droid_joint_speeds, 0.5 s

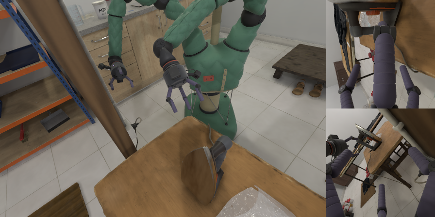R joints 67 21 20 99 80 81 39, 431 -495 819, 89 46 -7, 42 -86 -29, 102. L joints -45 48 37 48 102 -69 -118, 640 -167 853, 74 38 -56, -6 -79 -62, 95. Torso joints 28. Camera 1012 -160 1227, -69 -18 -70, -12 98 -14

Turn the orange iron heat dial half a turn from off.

[0.00, 0.00, 0.00, 0.00, 0.00, 0.00, 0.00, 0.00, -0.01, -0.02, 0.00, 0.02, 0.03, 0.00, -0.02, 0.00, 0.000]
